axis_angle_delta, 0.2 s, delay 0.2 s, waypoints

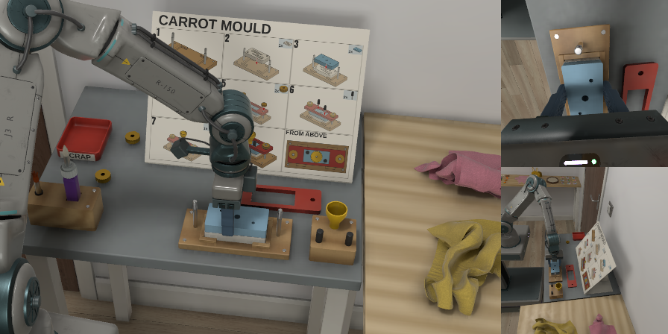R 420 -254 51, -1 -1 -100, 100 8 -1, 56. Base. Camera -459 -434 982, 73 12 -67, 19 -98 3

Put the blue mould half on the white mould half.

position: 0.0 0.0 -0.1; rotation: -0.25 0.96 0.07 0.3; gripper: 6.6
base: 0.0 0.0 0.0
